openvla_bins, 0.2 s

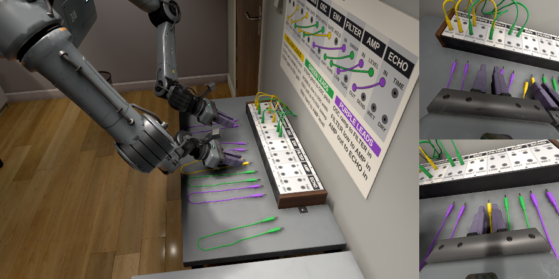R 96 70 1020, 88 26 40, 17 61 -77, 16. L 73 -65 1110, 83 36 43, 13 62 -77, 16. Base. Camera 729, -5 -78 -63

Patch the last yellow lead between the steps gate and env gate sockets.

129 133 131 128 128 128 44 128 128 128 128 128 128 43 128 128 128
